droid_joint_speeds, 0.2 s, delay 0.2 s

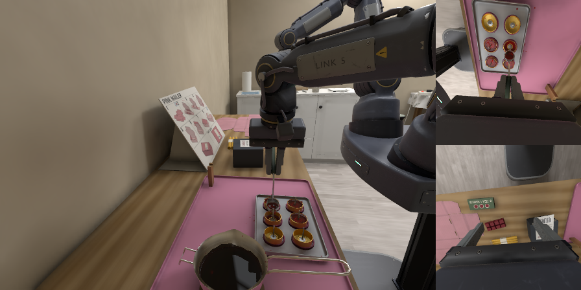R joints -5 10 -1 113 -23 60 16, 379 -233 216, 0 0 -100, 0 100 0, 110. L joints 58 53 76 109 -65 74 -46, 428 228 126, 0 -19 -98, 100 2 0, 11. Torso joints 509. Base. Camera 455 705 361, 20 -92 -35, -98 -20 -5

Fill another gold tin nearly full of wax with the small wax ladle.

[0.00, 0.01, 0.00, 0.01, 0.00, -0.02, 0.00, 0.00, 0.50, 0.37, 0.27, -0.24, 0.37, 0.06, -0.66, 1.00, 0.006, 0.000, 0.000, 0.00]
